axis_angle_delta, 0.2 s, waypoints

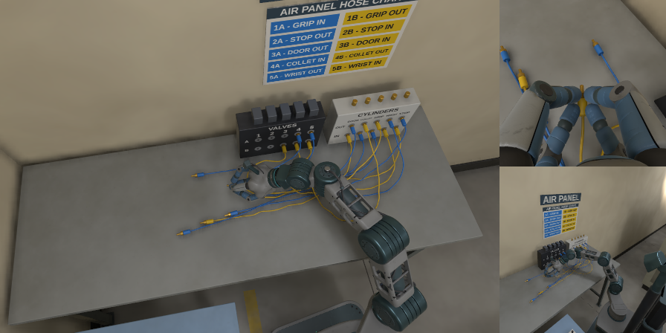R 675 192 78, 40 61 -68, 32 -79 -52, 14, tips 0 -16 158, 16 0 158, 0 18 158, -18 0 159. Base. Camera 176 332 1226, 43 -16 -89, -33 -94 1

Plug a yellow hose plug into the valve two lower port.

position: 1.1 -3.5 1.2; rotation: 0.00 0.00 -1.00 15.0; gripper: 0.0; index: 0.0 0.0 0.0; middle: 0.0 -1.7 -0.9; ring: 1.8 0.0 -0.9
base: 0.0 0.0 0.0
